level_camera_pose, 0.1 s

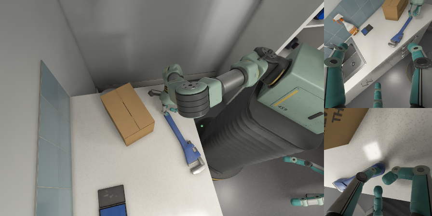R 115 884 375, 1 93 -38, 63 29 72, 9, tips 0 0 147, 16 9 108, -16 10 108. L 458 572 17, -76 65 4, 5 0 100, 142, tips 0 82 147, 71 -41 147, -71 -41 147. Camera 909, 9 91 41, 100 -10 0
R529721344501593462563529572009t500500500i500500500m500500500 L614643254424565504505500600142t500500500i500500500m500500500

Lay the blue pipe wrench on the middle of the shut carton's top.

R523721352501593463563529572010t500502499
